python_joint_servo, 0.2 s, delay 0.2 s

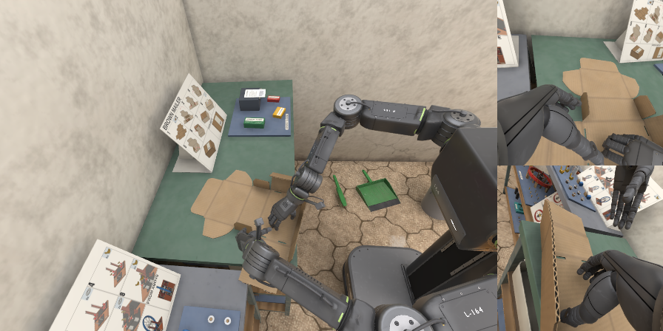R joints 89 27 -105 92 61 -46 43, 575 -19 29, 2 -5 -100, 81 59 -1, 58, tips 13 4 104, 18 75 106, 3 75 105, -11 75 102, -23 74 92. L joints 81 27 -77 57 106 -59 42, 662 69 130, -33 -71 -62, -91 7 40, 77, tips 12 5 105, 18 -83 106, 3 -86 106, -11 -87 102, -24 -86 87. Torso joints 662. Base. Camera 577 416 844, 14 -65 -75, -99 -11 -10
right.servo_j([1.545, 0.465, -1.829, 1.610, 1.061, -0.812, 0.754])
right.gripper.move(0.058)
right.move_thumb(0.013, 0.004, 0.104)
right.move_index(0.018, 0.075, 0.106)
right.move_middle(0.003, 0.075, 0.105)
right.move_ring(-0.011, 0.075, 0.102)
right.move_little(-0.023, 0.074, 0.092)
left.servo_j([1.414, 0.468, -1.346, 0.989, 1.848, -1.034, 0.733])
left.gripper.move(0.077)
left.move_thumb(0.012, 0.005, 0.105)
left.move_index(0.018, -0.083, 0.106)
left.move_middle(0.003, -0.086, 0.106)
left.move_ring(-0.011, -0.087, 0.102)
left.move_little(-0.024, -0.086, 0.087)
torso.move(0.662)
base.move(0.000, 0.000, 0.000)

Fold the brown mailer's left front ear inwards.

right.servo_j([1.549, 0.512, -1.829, 1.538, 1.287, -0.709, 0.374])
right.gripper.move(0.070)
right.move_thumb(0.013, -0.002, 0.104)
right.move_index(0.018, 0.080, 0.105)
right.move_middle(0.003, 0.081, 0.105)
right.move_ring(-0.011, 0.081, 0.102)
right.move_little(-0.024, 0.082, 0.089)
left.servo_j([1.304, 0.772, -1.246, 1.407, 1.875, -0.966, 0.433])
left.gripper.move(0.063)
left.move_thumb(0.012, 0.004, 0.105)
left.move_middle(0.003, -0.082, 0.106)
left.move_ring(-0.011, -0.083, 0.102)
left.move_little(-0.024, -0.085, 0.088)
